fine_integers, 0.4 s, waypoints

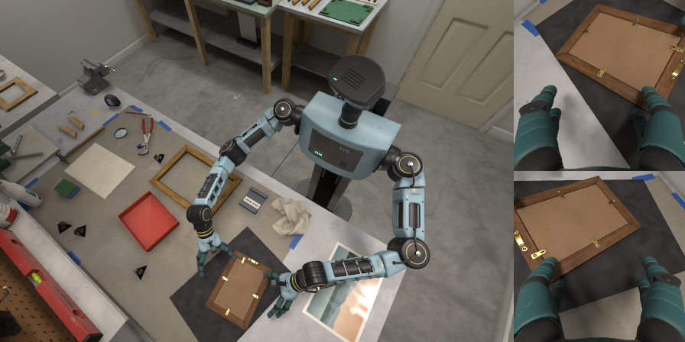R 670 -165 39, 39 50 -77, 88 -44 16, 112, tips 19 -66 131, 19 66 131, -19 66 131, -19 -59 133. L 638 71 38, 49 -39 -78, -75 -65 -15, 112, tips 19 66 131, 19 -66 131, -19 -66 131, -19 58 134. Base. Camera 697 113 1047, -38 -33 -86, -58 82 -6
66995,-16517,3925,-23122,-15183,-9433,11170,1858,-6568,13130,1857,6606,13095,-1857,6606,13095,-1857,-5901,13319,63804,7064,3843,25510,-12471,9806,11170,1857,6587,13114,1857,-6627,13119,-1857,-6625,13117,-1857,5805,13378,0,0,0

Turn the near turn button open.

62491,-16607,3241,-21371,-16763,-7935,11170,1858,-6564,13133,1857,6675,13129,-1857,6676,13129,-1857,-7168,12876,60758,3036,3253,23028,-15548,7803,11170,1857,6583,13117,1857,-6619,13125,-1857,-6617,13124,-1857,7203,12805,16,7,6
